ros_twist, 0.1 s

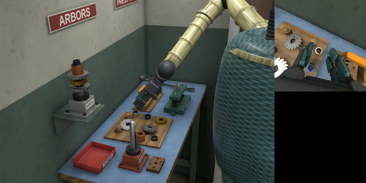R 678 -17 102, 49 34 -80, 58 -82 1, 50. Camera -290 872 774, 67 -61 -42, -68 -73 -3

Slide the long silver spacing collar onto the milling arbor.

twist: {linear: {x: 0.000, y: 0.000, z: 0.000}, angular: {x: 0.00, y: 0.00, z: 0.00}}
gripper: {position: 0.050}
